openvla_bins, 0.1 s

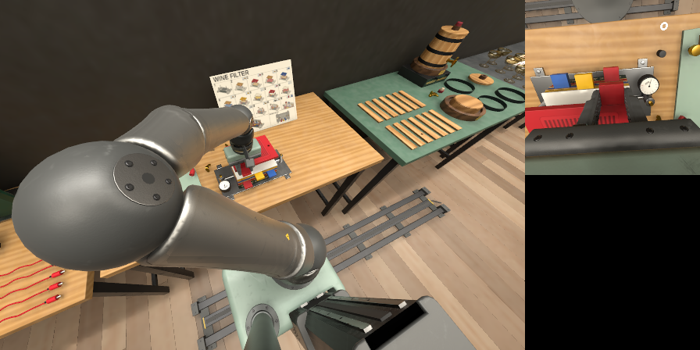R -64 -20 646, -1 56 83, -91 34 -24, 33. Base. Camera 676, 0 -56 -83

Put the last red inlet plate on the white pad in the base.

128 129 131 129 129 127 49 128 128 128
